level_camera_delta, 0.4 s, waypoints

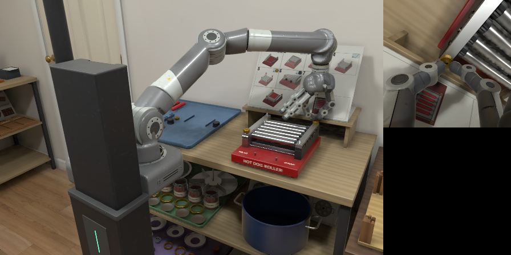R 465 483 1218, 3 100 5, -100 3 3, 6, tips 0 -15 176, 30 125 157, 0 13 179, -30 125 157. Base. Camera 620, -2 39 92, 100 5 0

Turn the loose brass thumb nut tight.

R501499499497396495501t500500500i500499501m500500499r500500500 B500500500
